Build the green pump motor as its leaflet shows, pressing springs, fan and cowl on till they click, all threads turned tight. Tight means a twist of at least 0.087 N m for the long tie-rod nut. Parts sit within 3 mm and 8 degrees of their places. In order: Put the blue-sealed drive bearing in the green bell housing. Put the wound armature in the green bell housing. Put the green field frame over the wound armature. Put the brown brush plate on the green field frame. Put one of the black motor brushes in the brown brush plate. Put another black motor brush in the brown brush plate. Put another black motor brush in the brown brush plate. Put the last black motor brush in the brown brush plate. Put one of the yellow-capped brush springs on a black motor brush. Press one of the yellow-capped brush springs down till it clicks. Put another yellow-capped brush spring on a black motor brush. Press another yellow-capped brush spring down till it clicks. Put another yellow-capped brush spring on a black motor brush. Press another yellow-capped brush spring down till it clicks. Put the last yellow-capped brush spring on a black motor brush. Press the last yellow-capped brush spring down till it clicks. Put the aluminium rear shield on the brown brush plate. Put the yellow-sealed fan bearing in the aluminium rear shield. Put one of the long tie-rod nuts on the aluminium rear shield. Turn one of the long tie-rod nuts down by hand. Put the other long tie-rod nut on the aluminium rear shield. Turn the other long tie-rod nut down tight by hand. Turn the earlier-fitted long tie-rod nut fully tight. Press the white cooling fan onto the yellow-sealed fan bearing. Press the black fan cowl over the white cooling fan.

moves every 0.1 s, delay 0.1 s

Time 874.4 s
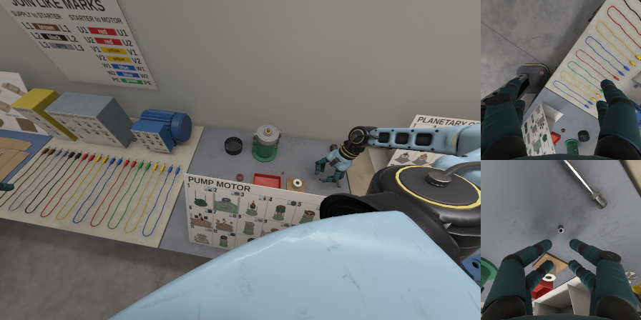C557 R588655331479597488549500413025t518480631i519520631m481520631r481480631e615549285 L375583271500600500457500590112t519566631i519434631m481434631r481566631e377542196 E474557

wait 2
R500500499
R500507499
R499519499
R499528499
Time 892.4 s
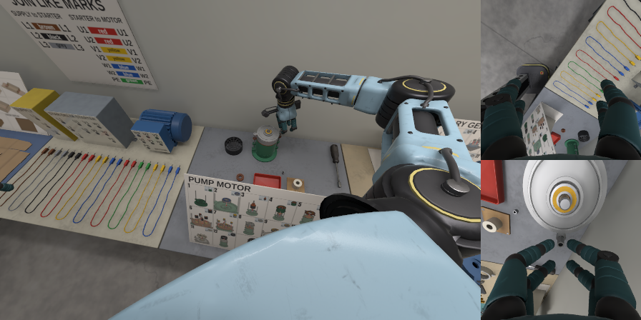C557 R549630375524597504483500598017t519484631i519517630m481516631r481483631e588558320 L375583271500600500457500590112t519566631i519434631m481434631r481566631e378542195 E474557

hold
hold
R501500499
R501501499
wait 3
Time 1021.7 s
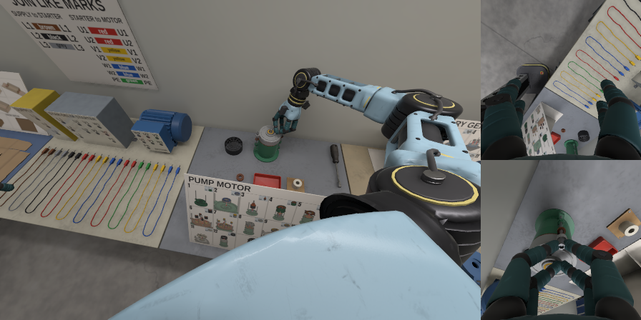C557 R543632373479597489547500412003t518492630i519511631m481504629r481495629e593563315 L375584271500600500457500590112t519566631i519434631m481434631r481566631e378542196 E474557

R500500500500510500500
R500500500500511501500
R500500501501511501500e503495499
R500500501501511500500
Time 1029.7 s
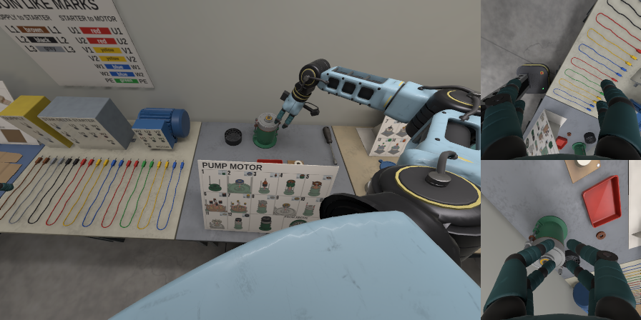C557 R543622377479597512451500413017t519483631i519516631m481516631r481484631e600557309 L375583271500600500457500590112t519566631i519434631m481434631r481566631e377542195 E474557

hold
R508499488t500488500i500513500m500513500r500487500
R517501478t500476500i500525500m500525500r500476500
R531503465t500478500r500478500
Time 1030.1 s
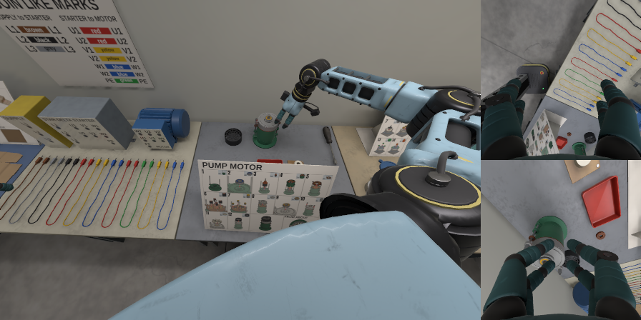C557 R544622376479597512451500413022t519481631i519518631m481518631r481481631e601557309 L375583271500600500457500590112t519566631i519434631m481434631r481566631e378542195 E474557

R541504458500499500500
R548506454499494499500
R550507454498489498500
R550509456498484496500
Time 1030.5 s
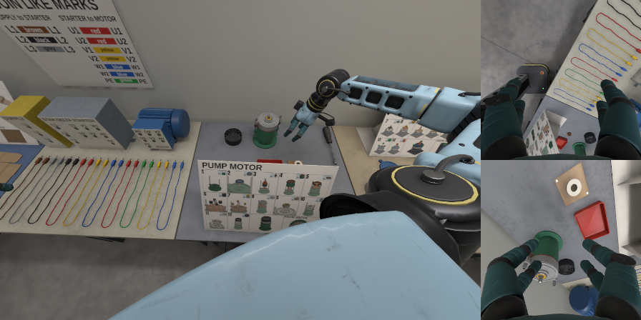C557 R555624363479597512452501412064t519459631i519540631m481540631r481460631e610551296 L375583271500600500457500590112t519566631i519434631m481434631r481566631e377542195 E474557

R548510458498480496500
R545511459498478495500e510483467
R542510459498477495500
R538510460498477495500
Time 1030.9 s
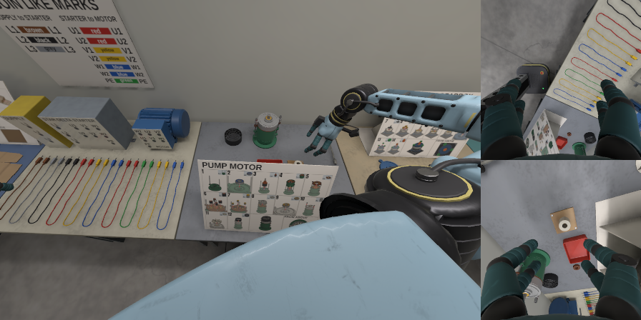C557 R572627349482598506472501404066t519459631i519541631m481541631r481460631e616543283 L375583271500600500457500590112t519566631i519434631m481434631r481566631e377542196 E474557

R534511461498477495500
R531512461499477495500
R528514460500477495500
R525515458500477494500e501487476
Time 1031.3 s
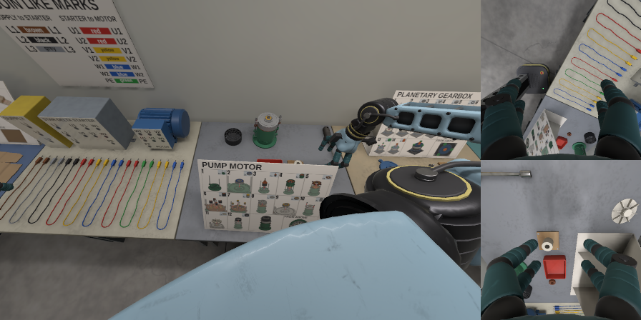C557 R584631335486599501499500400066t519459631i519541631m481541631r481460631e617537274 L375583271500600500457500590112t519566631i519434631m481434631r481566631e377542196 E474557

R522516456500477495500
R518517453501478495500
R515520450501478495500
R508523446502478495500
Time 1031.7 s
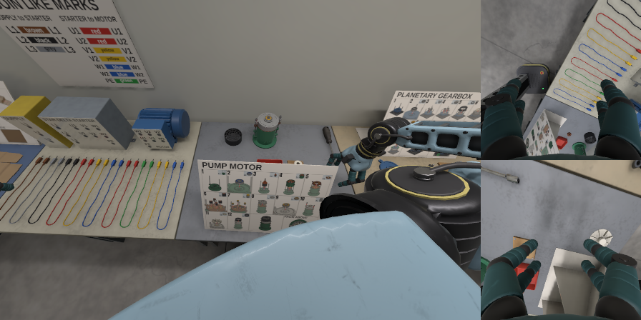C557 R592637321493600498526500403066t519459631i519541631m481541631r481460631e617533266 L375583271500600500457500590112t519566631i519434631m481434631r481566631e377542196 E474557

R502525443502478495500e496488490
R493526442501481496500e498494493
R487525445501485497500e500502496
R484521455501491499500e502507496
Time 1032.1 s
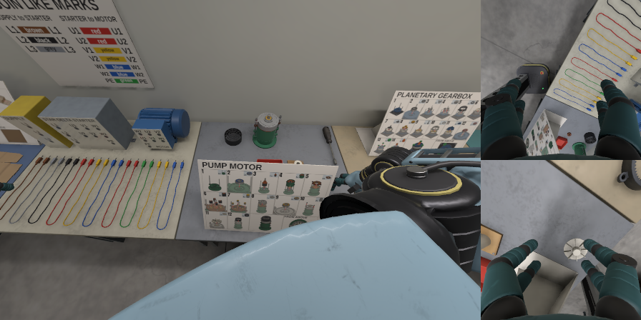C557 R594645302499600500550500413066t519459631i519541631m481541631r481460631e615528263 L375583271500600500457500590112t519566631i519434631m481434631r481566631e377542196 E474557

R484516467
R489510481
hold
hold
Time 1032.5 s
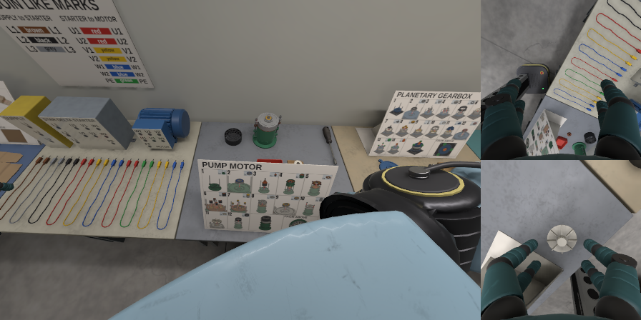C557 R588651290500600501556501417066t519459631i519541631m481541631r481460631e616531261 L375583271500600500457500590112t519566631i519434631m481434631r481566631e377542196 E474557

hold
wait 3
R501500499
hold
hold
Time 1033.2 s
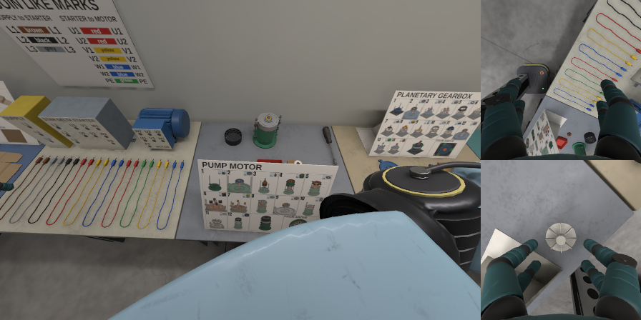C557 R588652289500600501556501417066t519459631i519541631m481541631r481460631e616531261 L375583271500600500457500590112t519566631i519434631m481434631r481566631e377542196 E474557

R501510500
R502520500
R501531501499499500500
R501535501
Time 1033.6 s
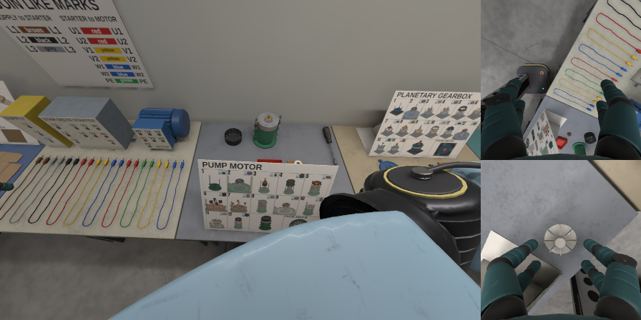C557 R588656289500600500556500417066t519459631i519541631m481541631r481460631e617534263 L375583271500600500457500590112t519566631i519434631m481434631r481566631e378542196 E474557

R500533500
R501525499
R500514499
R500506499
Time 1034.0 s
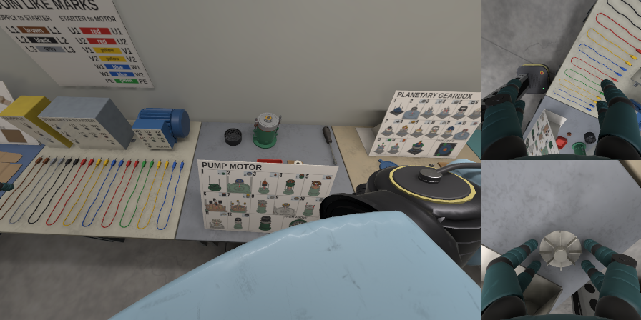C557 R588667289500600499557500418066t519459631i519541631m481541631r481460631e618543271 L375583271500600500457500590112t519566631i519434631m481434631r481566631e377542196 E474557

hold
hold
hold
Rt500505500i500494500m500495500r500505500
hold
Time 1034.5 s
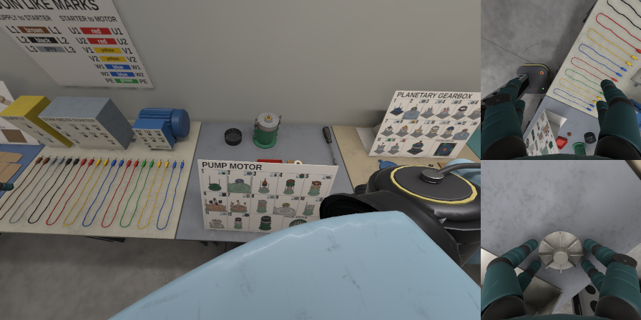C557 R588668289500600500557500418066t519459631i519541631m481541631r481460631e618544272 L375583271500600500457500590112t519566631i519434631m481434631r481566631e377542196 E474557

Rt500505500m500495500r500505500
Rt500505500i500495500m500495500r500505500
Rt500505500i500495500m500495500r500505500
Rt500505500i500495500m500495500r500505500
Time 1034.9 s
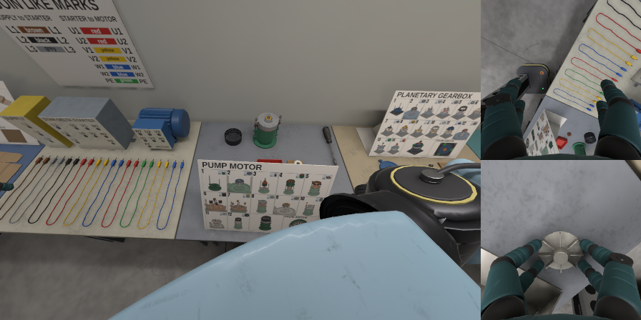C557 R588668289500600500557500418052t519466631i519534631m481535631r481466631e618544272 L375583271500600500457500590112t519566631i519434631m481434631r481566631e377542196 E474557

Rt500505500i500495500m500495500r500505500
Rt500505500i500495500m500495500r500505500
Rt500505500i500495500m500495500r500505500
Rt500499500i500501500m500500501r500501500
Rt500506498i500491498m500491498r500509498
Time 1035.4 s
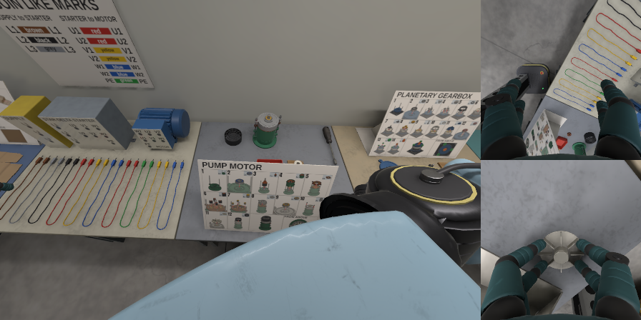C557 R588667289500600500557500418043t519471631i519530631m481530631r481471631e618544272 L375583271500600500457500590112t519566631i519434631m481434631r481566631e377542196 E474557

Rt500512497i500481495m500481495r500518495
R501498499t500517495i500473492m500474491r500525492
R501488500i500475492
R502477503m500477492
